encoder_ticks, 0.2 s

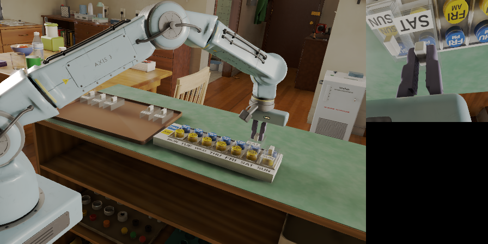R joints 31 56 -12 60 -10 76 -64, 594 -397 96, 0 0 -100, 0 100 0, 11. Torso joints 486. Base. Camera -247 -546 469, 83 39 -39, 45 -89 8
2403,2685,1911,2736,1931,2913,1321,11,486,0,0,2048

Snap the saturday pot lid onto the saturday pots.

2402,2684,1911,2738,1932,2911,1322,6,486,0,0,2048
